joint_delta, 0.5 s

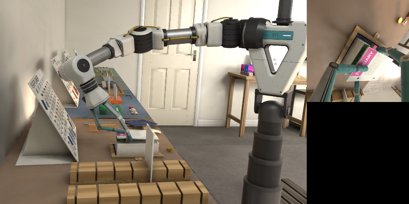R joints 83 55 -106 50 -60 94 35, 513 -401 857, -37 36 -86, -62 59 52, 88, tips 0 24 184, 57 30 201, -57 30 202. Torso joints 369. Base. Camera 1400 330 1222, -82 -54 -19, -56 82 6

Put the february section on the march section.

R501500489502507493498485t500500500i489498500m511498500 T501
